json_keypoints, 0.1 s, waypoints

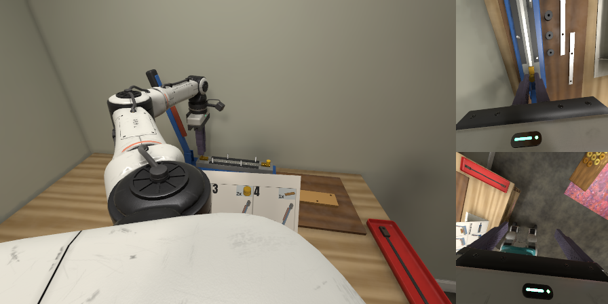R 435 -72 460, 0 0 -100, 0 -100 0, 128. L 109 798 135, 0 0 -100, -35 -94 0, 15. Base. Head 80 32. Camera 86 88 567, 15 83 -53, 98 -18 0
{"right": {"points": [434.6, -71.7, 580.1, 434.7, 2.3, 460.1, 434.7, -145.7, 460.1]}, "left": {"points": [109.0, 797.8, 254.9, 102.7, 781.6, 134.9, 114.9, 814.1, 134.9]}, "base": [0.0, 0.0, 0.000], "head": [1.389, 0.560]}

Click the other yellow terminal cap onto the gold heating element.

{"right": {"points": [434.3, -73.0, 580.0, 434.3, 1.1, 460.0, 434.3, -146.9, 459.9]}, "left": {"points": [109.4, 798.4, 247.8, 105.4, 788.7, 127.9, 112.5, 807.4, 127.8]}, "base": [-0.1, -0.1, 0.000], "head": [1.382, 0.558]}
